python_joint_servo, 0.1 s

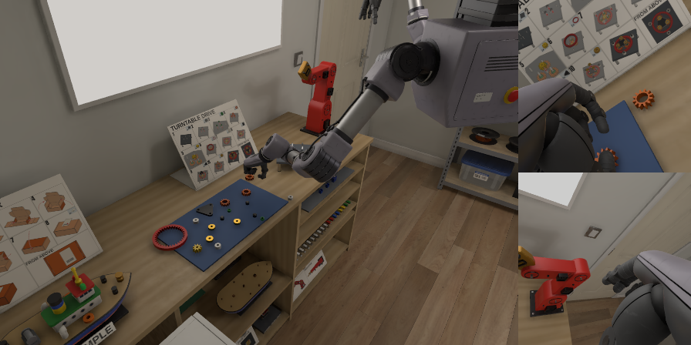R joints 78 -23 73 161 115 -172, 622 38 645, 0 0 -100, 100 0 0, 96, tips 15 -12 123, 26 105 124, 5 106 125, -16 106 122, -40 102 103. L joints -23 41 93 3 -46 66, 354 569 84, 3 1 -100, -73 -68 -2, 10, tips 15 -29 108, 22 -64 110, 5 -43 74, -11 -40 66, -27 -38 59. Torso joints 762. Base. Camera -838 778 891, 82 -15 -54, -18 -98 0
right.servo_j([1.362, -0.406, 1.267, 2.808, 2.003, -3.010])
right.gripper.move(0.096)
right.move_thumb(0.015, -0.012, 0.123)
right.move_index(0.026, 0.105, 0.124)
right.move_middle(0.005, 0.106, 0.125)
right.move_ring(-0.016, 0.106, 0.122)
right.move_little(-0.040, 0.102, 0.103)
left.servo_j([-0.401, 0.715, 1.620, 0.057, -0.800, 1.148])
left.gripper.move(0.010)
left.move_thumb(0.015, -0.029, 0.108)
left.move_index(0.022, -0.064, 0.110)
left.move_middle(0.005, -0.043, 0.074)
left.move_ring(-0.011, -0.040, 0.066)
left.move_little(-0.027, -0.038, 0.059)
torso.move(0.762)
base.move(0.000, 0.000, 0.000)

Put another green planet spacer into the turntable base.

right.servo_j([1.362, -0.406, 1.267, 2.807, 2.003, -3.011])
left.servo_j([-0.487, 0.791, 1.531, 0.064, -0.711, 1.314])
left.move_middle(0.005, -0.044, 0.074)
left.move_ring(-0.011, -0.041, 0.066)
left.move_little(-0.027, -0.037, 0.059)
